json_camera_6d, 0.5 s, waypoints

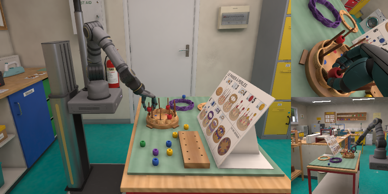R 19 61 1043, 4 94 33, 97 -12 23, 18, tips 13 23 104, 20 53 105, 5 54 105. Base. Camera 495, -3 -94 -33
{"arm": {"position": [0.019, 0.061, 1.043], "rotation": [-0.254, -0.313, 0.915, 0.967, -0.116, 0.228], "gripper": 0.018, "thumb": [0.013, 0.023, 0.104], "index": [0.020, 0.053, 0.105], "middle": [0.005, 0.054, 0.105]}, "base": [0.000, 0.000, 0.000]}

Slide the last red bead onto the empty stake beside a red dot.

{"arm": {"position": [0.020, 0.076, 1.048], "rotation": [-0.254, -0.309, 0.916, 0.967, -0.116, 0.228], "gripper": 0.003, "thumb": [0.014, 0.031, 0.102], "index": [0.019, 0.050, 0.104], "middle": [0.005, 0.050, 0.104]}, "base": [0.000, 0.000, 0.000]}
